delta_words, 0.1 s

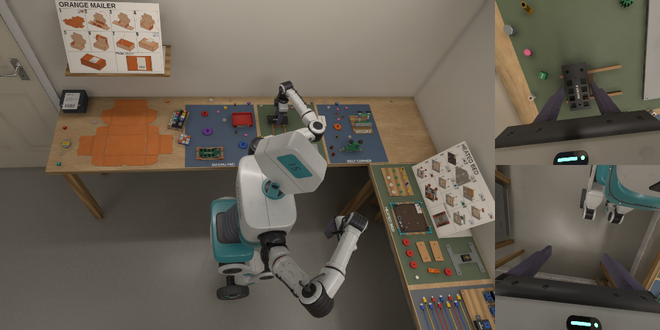R 483 1329 426, 0 100 0, -11 0 99, 128. L 334 1568 1259, 0 100 -1, 5 -1 -100, 68. Base. Camera 2394, 8 86 51, 100 -10 0

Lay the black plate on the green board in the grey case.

R right 0 L right 1 down 4 tipaway 0
